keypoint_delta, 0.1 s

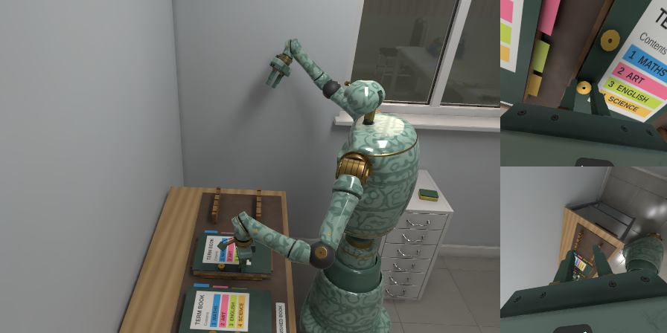R 130 692 1925, -48 82 -32, 69 57 45, 34. L 9 1130 1108, 0 100 1, -19 -1 98, 25. Base. Camera 1193, 2 52 85, 100 -3 0

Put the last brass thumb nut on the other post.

R499500499500500500500499500 L499500498515501486478500511 B500500500
